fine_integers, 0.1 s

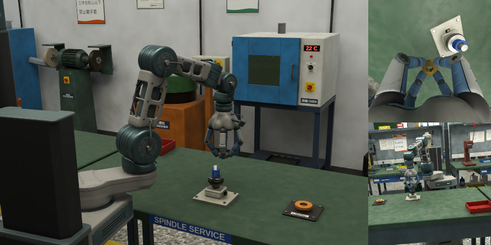R 473 -306 142, -1 0 -100, -23 97 1, 30, tips 0 -25 156, 25 0 156, 0 25 156, -25 0 157. Base. Camera -1013 -762 678, 89 37 -26, 37 -93 -2
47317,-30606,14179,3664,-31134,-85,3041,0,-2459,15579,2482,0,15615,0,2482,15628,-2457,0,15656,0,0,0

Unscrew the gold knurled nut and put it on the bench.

51114,-30555,10768,3660,-31204,-20,1542,0,214,14096,-1500,0,12724,0,-1605,12633,1726,0,12663,-1,0,0
